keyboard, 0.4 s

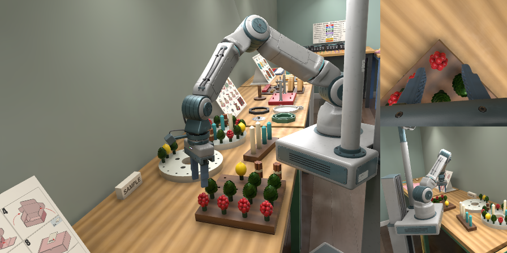R -24 426 780, -8 100 -4, -43 0 90, 51. Base. Camera 559, -4 31 95, 99 12 0

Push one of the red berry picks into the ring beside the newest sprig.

> d2 f5 s7
